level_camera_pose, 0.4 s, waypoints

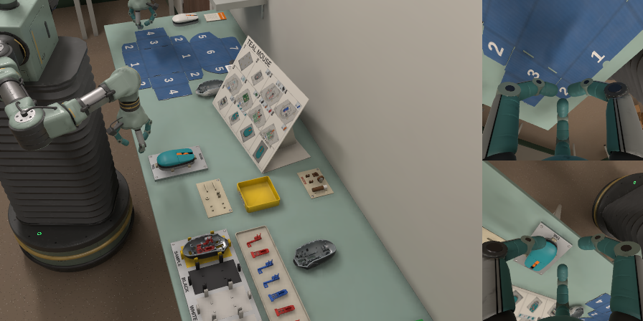R -313 1041 1135, 1 100 -1, -47 1 88, 52, tips 0 -35 140, 29 17 139, -29 17 140. L -403 1040 1872, 0 100 0, -7 0 -100, 18, tips 0 17 133, 15 -8 132, -15 -8 133. Base. Camera 1175, 1 70 72, 100 -1 0
R422760534501600499453501588052t500500500i500500500m500500500 L399760718500600500493500400018t500500500i500500500m500500500 B500500500

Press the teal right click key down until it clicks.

R412760532500600500441500581059t500497500i504502501m496502500
